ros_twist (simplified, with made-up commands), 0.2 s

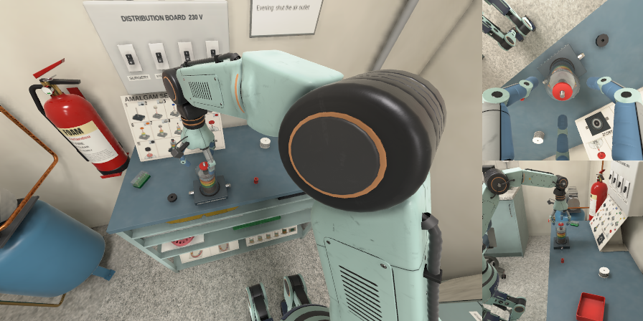R 453 244 181, 0 1 -100, 90 44 0, 85, tips 0 -50 147, 44 26 146, -43 25 147. Base. Head -11 46. Camera 60 194 573, 68 -14 -72, -20 -98 0

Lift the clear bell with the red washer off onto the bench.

twist: {linear: {x: -0.001, y: 0.003, z: -0.123}, angular: {x: 0.00, y: 0.00, z: 0.00}}
gripper: {position: 0.085}
thumb: {thumb_x: 0.000, thumb_y: 0.000, thumb_z: 0.000}
index: {index_x: 0.000, index_y: 0.000, index_z: 0.000}
middle: {middle_x: 0.000, middle_y: 0.000, middle_z: 0.000}
cmd_vel: {linear: {x: 0.000, y: 0.000}, angular: {z: 0.00}}
head: {pan: 0.00, tilt: 0.00}
